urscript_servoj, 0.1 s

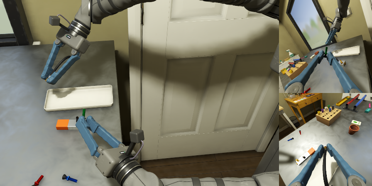R joints 111 2 126 86 95 82 -145, 684 -499 127, 75 20 -63, 32 -94 9, 10. L joints 55 -12 -40 36 -72 57 -149, 663 -270 126, 15 -99 7, -79 -16 -60, 12. Camera 791 199 671, -39 -62 -68, -85 53 0
servoj([1.9381, 0.0366, 2.2011, 1.5067, 1.6619, 1.4232, -2.5338]) # right
rq_move(234) # right
servoj([0.9521, -0.2112, -0.7059, 0.6347, -1.2505, 0.9987, -2.6015]) # left
rq_move(231) # left

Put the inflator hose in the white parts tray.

servoj([1.7800, -0.0357, 2.2063, 1.5820, 2.0801, 1.3615, -2.4662]) # right
rq_move(240) # right
servoj([0.9527, -0.2115, -0.7055, 0.6332, -1.2498, 1.0009, -2.6031]) # left
rq_move(255) # left
